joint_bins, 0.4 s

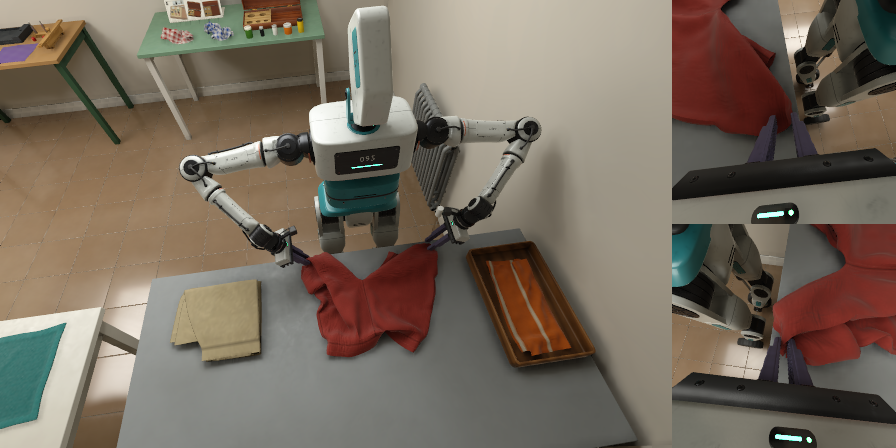R joints 55 88 -89 129 95 -51 -60, 257 -247 33, -7 47 -88, 100 2 -6, 13. L joints 51 88 -84 129 95 -51 -58, 257 245 33, -7 -47 -88, -100 2 7, 26. Torso joints 385. Base. Camera 886 -160 1143, -58 4 -82, 12 99 -4

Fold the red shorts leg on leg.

128 128 128 128 128 128 128 80 128 128 128 128 128 128 128 80 128 128 128 128
